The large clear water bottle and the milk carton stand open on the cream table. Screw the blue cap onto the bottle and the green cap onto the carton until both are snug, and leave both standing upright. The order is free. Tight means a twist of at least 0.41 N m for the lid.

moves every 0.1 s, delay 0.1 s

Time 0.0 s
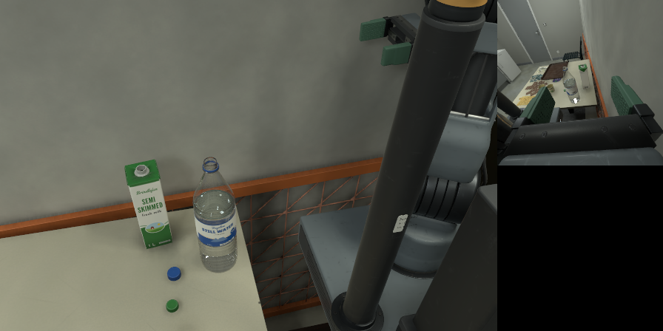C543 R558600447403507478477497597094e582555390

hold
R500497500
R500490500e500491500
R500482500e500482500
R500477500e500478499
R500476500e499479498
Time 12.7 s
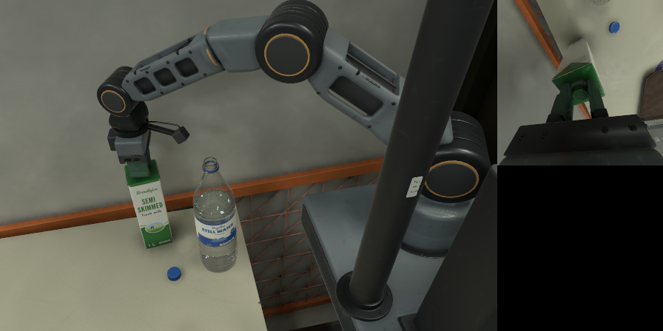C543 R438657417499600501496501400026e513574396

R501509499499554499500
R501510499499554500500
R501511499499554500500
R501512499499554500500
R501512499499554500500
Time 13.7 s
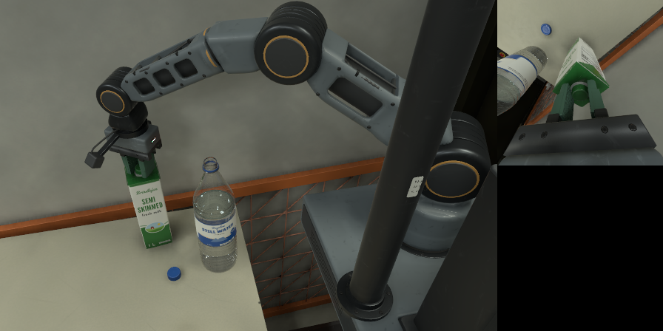C543 R438657417500600500411500545026e513575396

R500511500500533500500
R501511500
hold
hold
R501506500
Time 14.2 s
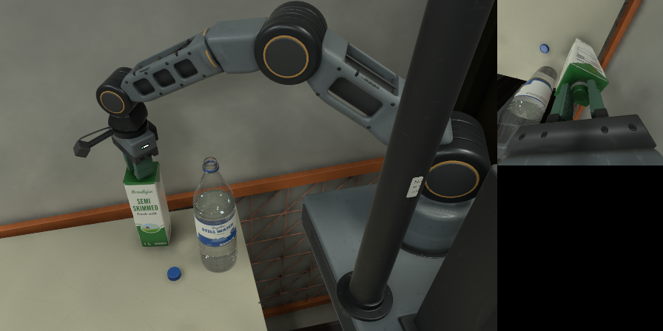C543 R438657417499600501434499575026e513575396

R500501500499500499511
R500500500
hold
hold
R500498500500498500519
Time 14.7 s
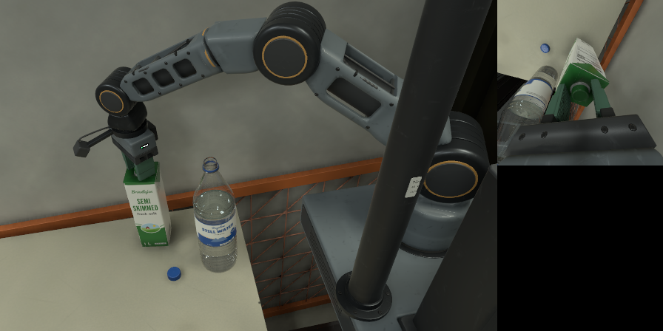C543 R438657417500600500434500575037e513575396

R500489500500486500500
R501480497500473500500
R506480486500464501500
R513487474500461500500
R519498463500465500500
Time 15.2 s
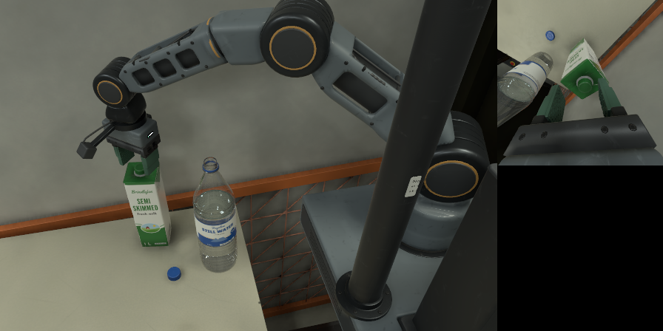C543 R440650413500600500409500541056e515571395

R521510458500470500500
R521522459500472500500
R518531464499472499500
R514540473499473499500
R510547482500475500500
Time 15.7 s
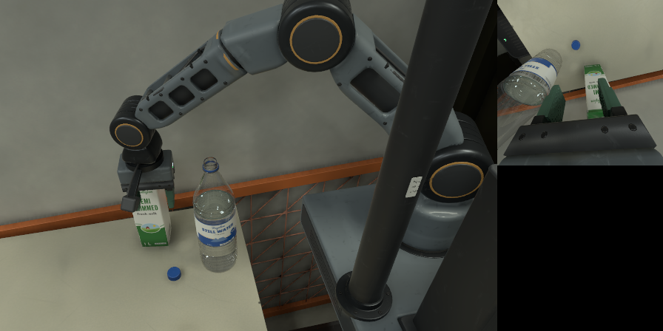C543 R450660393500600500401500485056e520563385

R506551490500477500500
R503552495500478500500
R501551498499480500500
R500548499499482500500
R501541500500486501500
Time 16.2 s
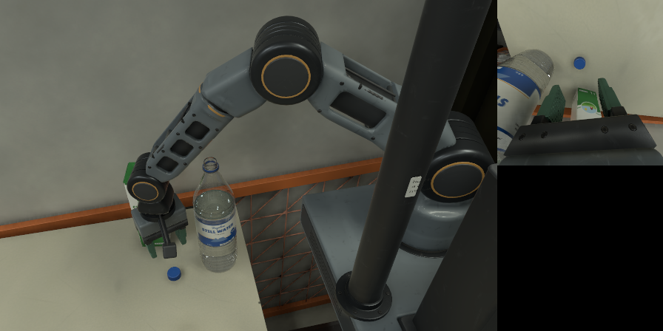C543 R452690389501600500418500443056e508579384

R500531500500489501500
R500517500500494500500
hold
hold
R501499500
R501501500500500500493
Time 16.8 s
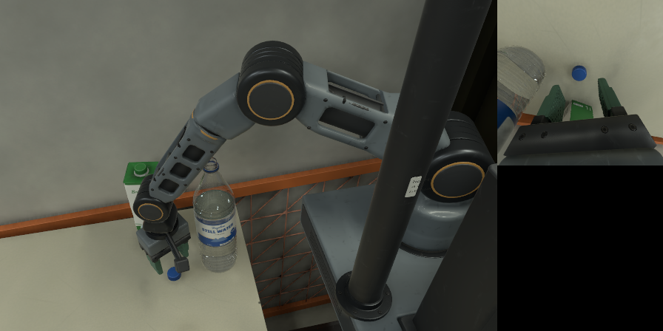C543 R452699389500600500424500435056e506585384

R501508500
R501516500
R501522500
R501524500500500501493
R501521500
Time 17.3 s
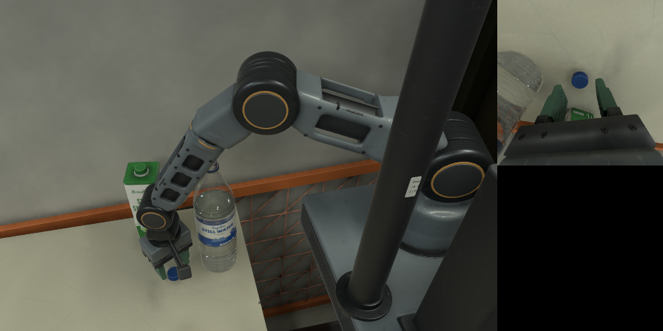C543 R452706389500600500424500435045e504589384

R501516500
R500510500
R500506500
hold
hold
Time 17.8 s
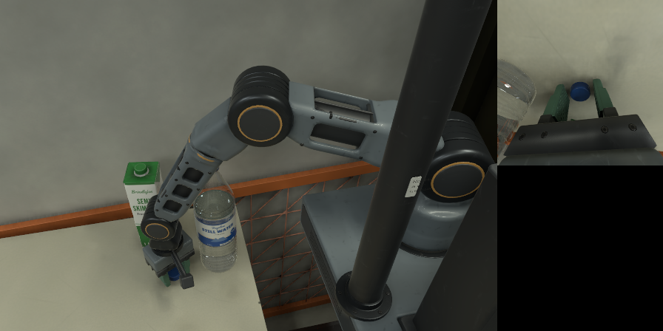C543 R452713389500600500424500435042e502595384

R500500500500500500460
R500500500500500500460
R500500500500500500460
hold
R500500500500500500464
hold
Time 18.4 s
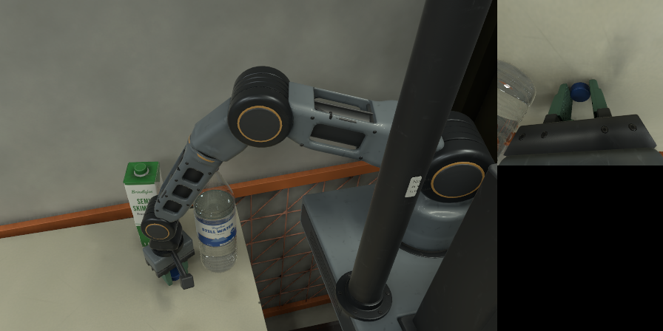C543 R452713389500600500424500435031e502595384

hold
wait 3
R500484500
R500466500500498500500
R501453500500491500500
R501447500500483499500
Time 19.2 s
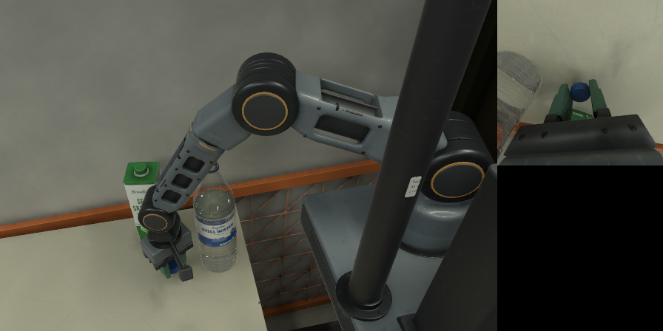C543 R452704389499600500426500433030e504589384

R501443501500475499500
R501442501500470499500
R501443501500468500500
R501443501500467500500
R502443501500465499500
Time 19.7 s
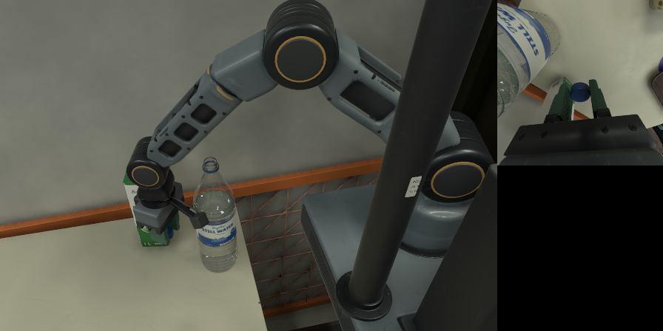C543 R453673389499600500468500405030e515569383

R503443502500461499500
R507448503500454499500
R511454505500449500500
R513462506499447500500
R514468507500447499500
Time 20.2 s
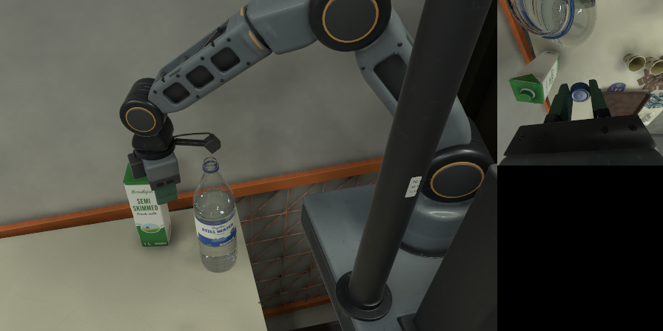C543 R457645390499600500548501412030e529555383

R515474508500446499500
R516478508500446500500
R517482508500447500500
R517484508500447500500
R517486508500447500500
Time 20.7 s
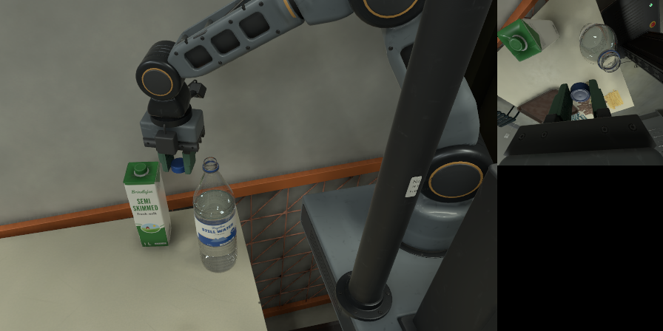C543 R465633395500600500600500493030e540547384

R518488508500447500500
R518489508500449500500
R517491508500451500500
R514493507500458499500
R511495505500468499500
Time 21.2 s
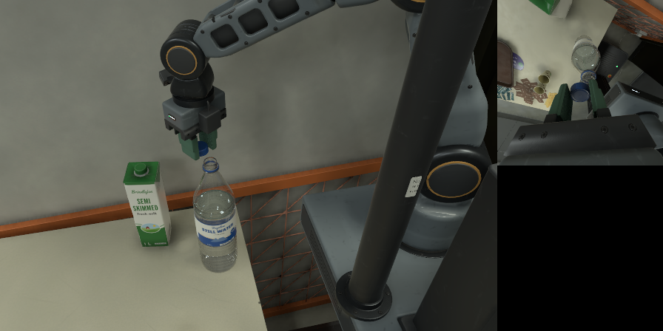C543 R475627399499600500564500577030e550543384

R506498503500482500500
hold
hold
hold
R502506500
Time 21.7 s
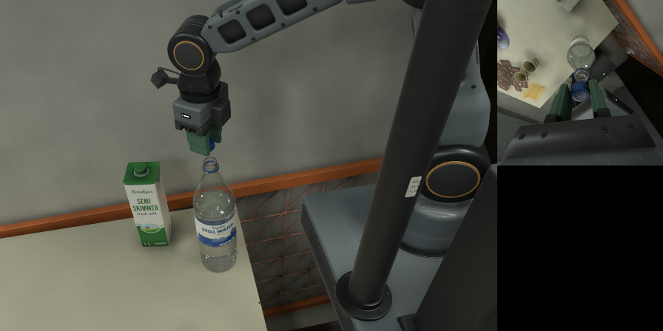C543 R477626400500600500545500589030e552542384

R503513501
R502516501
R501514500
R502511500
R501508500
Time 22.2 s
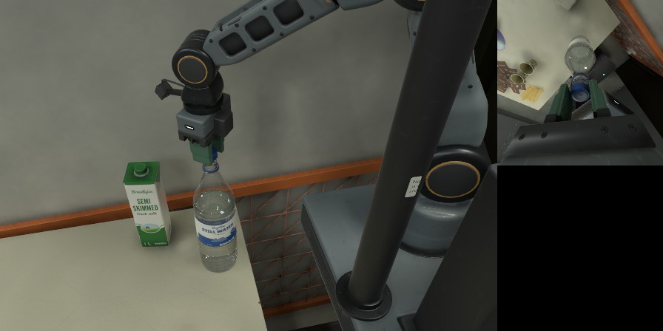C543 R478633400500600500545500589030e551542384

R500507500
R500506500
R500506500
R501506500
R500504500
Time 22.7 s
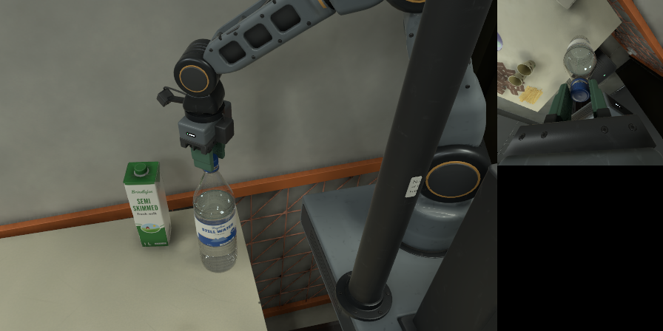C543 R478636400500600500545500589030e549543385

hold
hold
R500502500500514499500
R500503500500529499500
R501504500500543500500
